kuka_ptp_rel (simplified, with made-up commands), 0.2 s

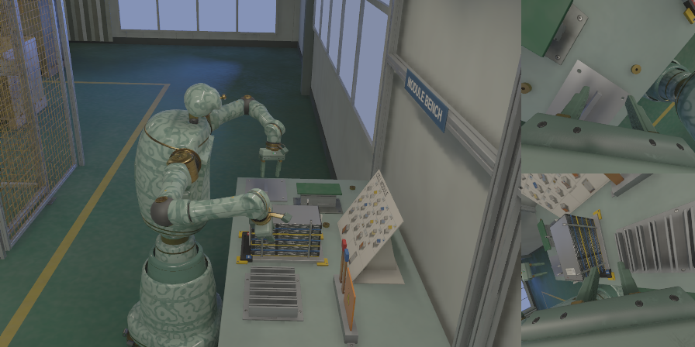R joints 111 96 -87 93 -91 105 -30, 421 -491 246, 26 52 -81, 1 -84 -54, 34. L joints 109 54 -101 123 -108 91 -27, 415 191 138, -8 -16 -98, -91 -39 13, 65. Torso joints 254. Base. Camera 399 -1956 1155, -1 90 -43, 100 2 2

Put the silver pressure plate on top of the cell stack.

L: PTP_REL {A1 1.60, A2 6.75, A3 -5.45, A4 3.51, A5 -6.70, A6 0.88, A7 -14.65}
